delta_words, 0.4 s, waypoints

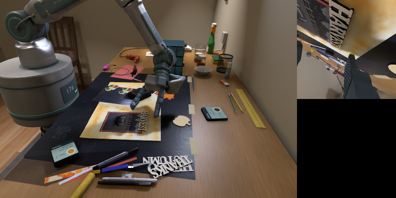R 21 403 577, -19 57 -80, 97 24 -5, 75. Camera 1196, 0 51 86, 100 0 0

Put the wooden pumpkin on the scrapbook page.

R right 3 up 3 tipaway 2 ccw 6 tipleft 7
